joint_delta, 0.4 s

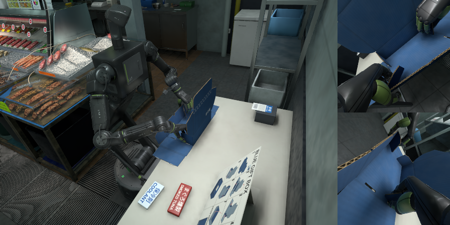R joints 24 36 -42 106 54 -52 -49, 467 -98 19, 43 1 -90, 14 99 8, 0, tips 13 36 125, 20 49 125, 4 50 124, -13 49 122, -28 50 109. L joints 14 37 -46 134 7 -90 53, 355 136 38, 0 1 -100, -100 7 0, 28, tips 15 -25 125, 21 -69 125, 4 -67 126, -13 -68 122, -27 -72 110. Torso joints 438. Base. Camera 849 -871 870, -42 68 -60, 88 48 -7

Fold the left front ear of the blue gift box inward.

R497496494482499506491500t504522491i500492497m500499499r501497499l501499500 L516480485487503500480489t501490498i500506499m500505499r500507500l500510500 B500500500
